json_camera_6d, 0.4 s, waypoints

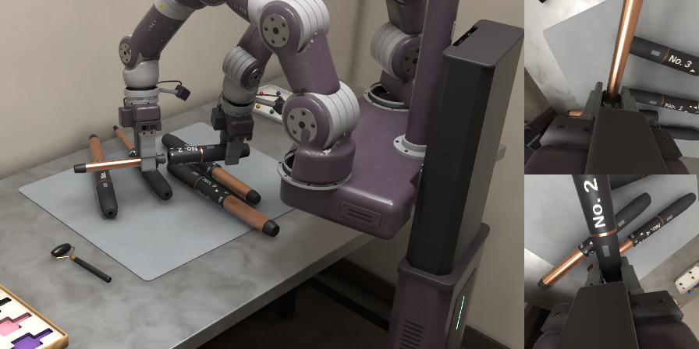R -69 -47 1815, -15 71 69, -29 -70 65, 34. L -233 -25 1750, 1 96 29, -36 -26 90, 34. Base. Camera 1814, 7 -87 -49
{"right": {"position": [-0.069, -0.047, 1.815], "rotation": [-0.945, 0.103, -0.312, -0.292, -0.700, 0.652], "gripper": 0.034}, "left": {"position": [-0.233, -0.025, 1.750], "rotation": [-0.934, 0.115, -0.339, -0.357, -0.261, 0.897], "gripper": 0.034}, "base": [0.000, 0.000, 0.000]}

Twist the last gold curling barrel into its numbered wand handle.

{"right": {"position": [-0.069, -0.045, 1.811], "rotation": [-0.936, 0.118, -0.332, -0.316, -0.696, 0.645], "gripper": 0.024}, "left": {"position": [-0.231, -0.025, 1.751], "rotation": [-0.933, 0.117, -0.340, -0.359, -0.260, 0.896], "gripper": 0.024}, "base": [0.000, 0.000, 0.000]}
